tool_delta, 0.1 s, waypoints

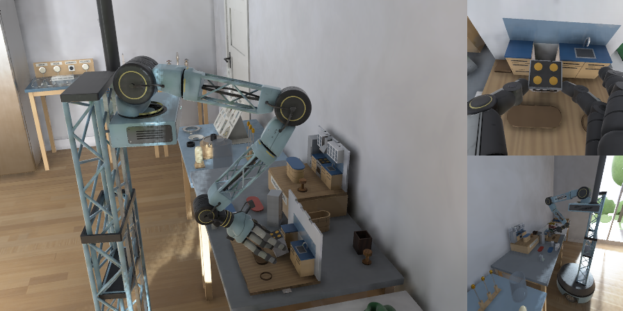R 96 951 1414, 80 57 18, 22 0 -98, 50, tips 0 -38 176, 30 94 176, 0 36 178, -30 94 176. Base. Camera 1046, -1 40 92, 100 3 0

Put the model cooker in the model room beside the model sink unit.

R517499524500499500485t500512497m500480495r500500500 B500500500
